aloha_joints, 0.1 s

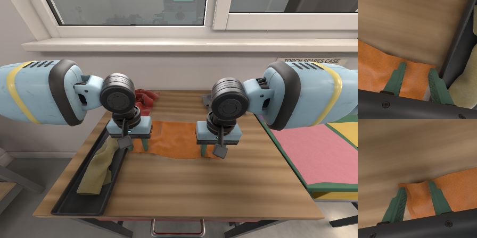R joints 143 31 -105 112 101 -79 79, 473 -104 795, 0 1 -100, 1 100 1, 40. L joints 143 34 -106 109 101 -80 72, 495 137 796, 0 1 -100, 1 100 1, 40. Torso joints 242. Base. Head 0 42. Camera 247 0 1148, 74 0 -67, 0 -100 0
[2.500, 0.597, -1.844, 1.906, 1.755, -1.401, 1.254, 0.37, 2.500, 0.534, -1.828, 1.954, 1.758, -1.374, 1.385, 0.36, 0.242, 0.000, 0.000, 0.000, -0.002, 0.733]

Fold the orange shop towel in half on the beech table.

[2.498, 0.600, -1.845, 1.908, 1.753, -1.401, 1.253, 0.37, 2.500, 0.537, -1.829, 1.954, 1.757, -1.375, 1.383, 0.36, 0.242, 0.000, 0.000, 0.000, -0.001, 0.733]
